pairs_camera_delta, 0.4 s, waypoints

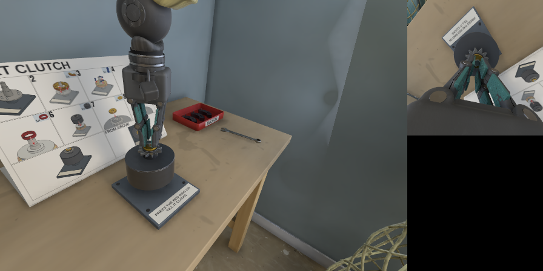R -119 -2 428, -10 86 50, -99 -10 -3, 12. Camera 375, 10 -86 -50

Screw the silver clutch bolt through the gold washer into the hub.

position x=+1 y=+0 z=+0 rotation rx=+0.0 ry=-0.4 rz=-0.2 grip=+13
